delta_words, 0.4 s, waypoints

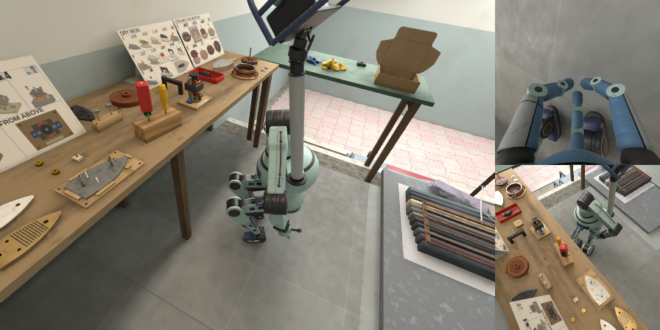R 388 1282 836, 35 85 38, -57 52 -64, 14, tips 0 -15 147, 13 8 147, -13 7 146. Base. Camera 1412, 7 66 75, 99 -10 0

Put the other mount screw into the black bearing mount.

R right 5 down 18 away 7 tipnear 1 tipleft 1 open 1t500500500i499500500m500500500 B500500500
